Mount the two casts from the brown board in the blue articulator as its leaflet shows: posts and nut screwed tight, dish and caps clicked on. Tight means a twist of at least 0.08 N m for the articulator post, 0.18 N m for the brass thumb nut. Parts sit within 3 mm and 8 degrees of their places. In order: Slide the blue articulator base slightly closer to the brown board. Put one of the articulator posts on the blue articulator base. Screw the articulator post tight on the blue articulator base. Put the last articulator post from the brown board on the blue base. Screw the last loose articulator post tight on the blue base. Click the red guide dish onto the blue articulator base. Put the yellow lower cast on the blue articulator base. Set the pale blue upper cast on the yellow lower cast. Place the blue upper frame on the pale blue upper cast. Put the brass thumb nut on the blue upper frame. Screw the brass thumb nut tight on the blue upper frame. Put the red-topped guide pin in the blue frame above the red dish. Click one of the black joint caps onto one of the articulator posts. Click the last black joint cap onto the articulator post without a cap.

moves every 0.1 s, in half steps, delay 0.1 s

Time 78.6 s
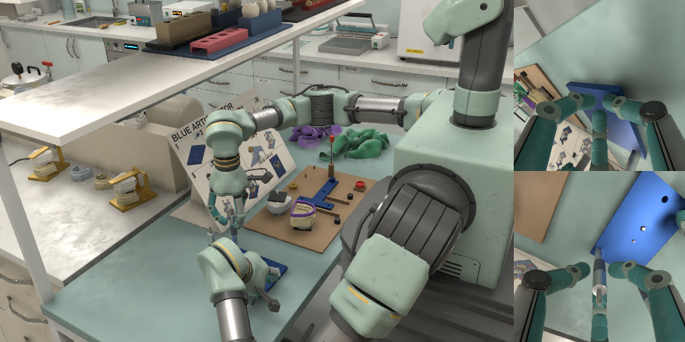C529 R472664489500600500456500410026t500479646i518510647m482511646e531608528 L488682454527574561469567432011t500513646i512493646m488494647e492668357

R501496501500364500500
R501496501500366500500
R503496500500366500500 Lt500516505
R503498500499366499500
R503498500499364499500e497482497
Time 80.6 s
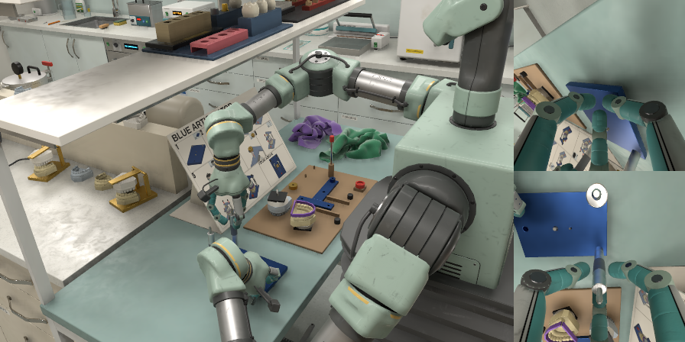C529 R472663489500600501448499586026t500479646i518510647m482511646e529586525 L488683454527574561469567432011t500513646i512493646m488494647e492668357

R501498501500390500500
R501498501500434500500
R503498500500474500500
hold
hold
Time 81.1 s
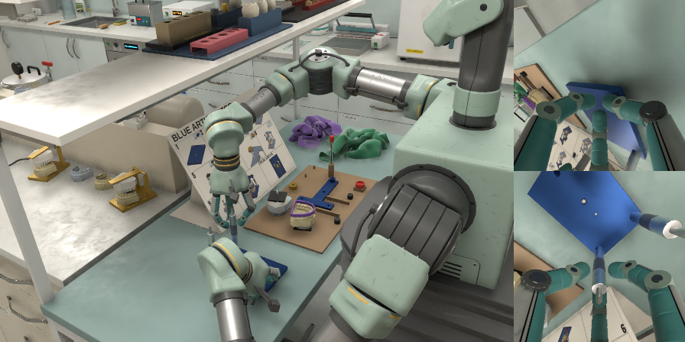C529 R472664489500600500405500532026t500479646i518510647m482511646e529585525 L488683454527574561469567432011t500513646i512493646m488494647e492668357

hold
Rt500504500i496498500m503498500
hold
Rt500505500i496498500m503498500
Rt500504500i496497500m504498500
Rt500504500m504498500
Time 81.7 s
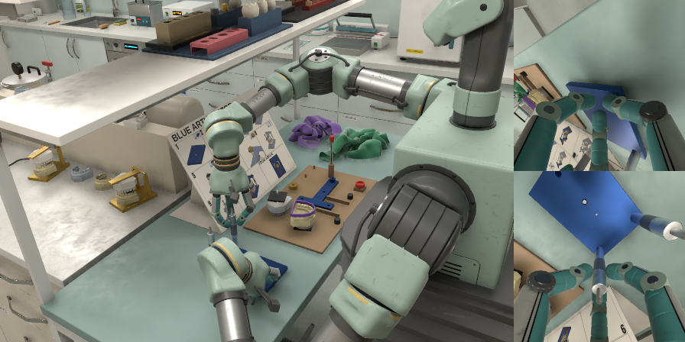C529 R472663489500600500405500532017t500484646i514508647m485509646e529585525 L488683454527574561469567432011t500513646i512493646m488494647e492668357

Rm504498500
Rt500507496i490495494m508495495
Rt500514492i481489487m517490488
R501498501500524500500t500516491i478488485m520488486
R501498501500568500500t500516491i478488485m520488486
R501498501500608500500t500518489i476487483m522487484
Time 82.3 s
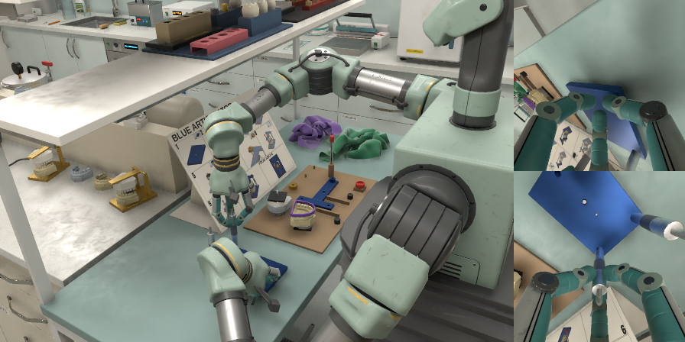C529 R472664489500600500406500534010t500487645i511506646m489507645e529585525 L488683454527574561469567432011t500513646i512493646m488494647e492668357

R504498501501630501500
R504498501501634501500
R504498501501636501500
R501498501500636500500
R503498500500636500500e501524504 Lt500517505
